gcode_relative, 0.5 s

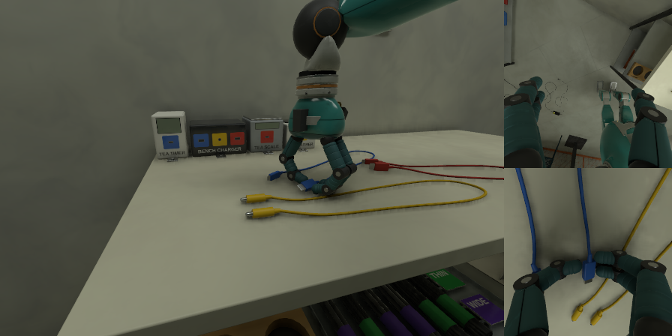R 385 -323 0, -5 -1 -100, -99 -12 5, 16, tips 0 -16 129, 12 16 130, -12 18 131. L 521 315 336, 0 0 -100, 0 -100 0, 126, tips 0 75 145, 12 -74 147, -12 -74 147. Base. Head -34 20. Camera 168 -52 155, 78 -53 -34, -56 -83 0

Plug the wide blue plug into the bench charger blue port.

T1 G91 G1 X-0.6 Y0.0 Z-0.4 A0.0 B-2.2 C-0.4 S0.0
T1 M100 (thumb) 0.0 4.0 -2.1
T1 M100 (index) 0.0 -3.2 -1.4
T1 M100 (middle) 0.0 -3.8 -1.7
